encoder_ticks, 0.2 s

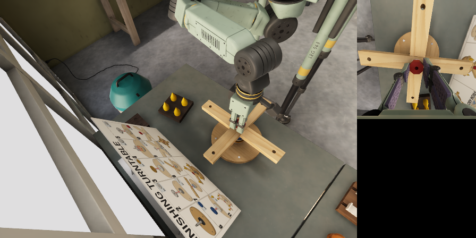R joints 41 110 -76 114 -66 94 -19, 614 148 131, 0 0 -100, 99 10 0, 31. Torso joints 568. Base. Camera 914 292 661, -27 -47 -84, -73 67 -14
2514,3305,1184,3350,1301,3114,1830,31,568,0,0,2048

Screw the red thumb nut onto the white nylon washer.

2516,3309,1182,3354,1299,3108,2133,21,567,0,0,2048
